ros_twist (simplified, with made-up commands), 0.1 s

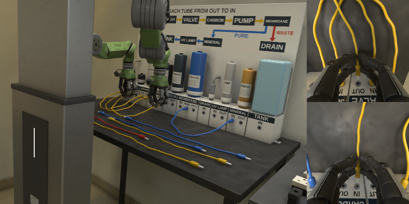R 492 18 58, 4 0 -100, 4 100 0, 1, tips 19 -7 148, 18 10 148, -18 11 146, -18 -13 145. L 512 242 59, 4 -1 -100, 14 99 0, 1, tips 18 7 147, 18 -10 147, -18 -11 145, -18 12 145. Base. Camera -598 -721 351, 80 56 -21, 59 -80 9

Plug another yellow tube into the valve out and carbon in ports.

right_twist: {linear: {x: 0.051, y: -0.003, z: 0.001}, angular: {x: 0.00, y: 0.00, z: 0.00}}
right_gripper: {position: 0.000}
right_thumb: {thumb_x: 0.000, thumb_y: 0.040, thumb_z: -0.060}
right_index: {index_x: 0.000, index_y: -0.040, index_z: -0.100}
right_middle: {middle_x: 0.000, middle_y: -0.050, middle_z: -0.090}
right_ring: {ring_x: 0.000, ring_y: 0.050, ring_z: -0.090}
left_twist: {linear: {x: 0.043, y: -0.009, z: -0.001}, angular: {x: 0.00, y: 0.00, z: 0.00}}
left_gripper: {position: 0.000}
left_thumb: {thumb_x: 0.000, thumb_y: -0.050, thumb_z: -0.060}
left_index: {index_x: 0.000, index_y: 0.050, index_z: -0.100}
left_middle: {middle_x: 0.000, middle_y: 0.050, middle_z: -0.090}
left_ring: {ring_x: 0.000, ring_y: -0.050, ring_z: -0.090}
cmd_vel: {linear: {x: 0.000, y: 0.000}, angular: {z: 0.00}}
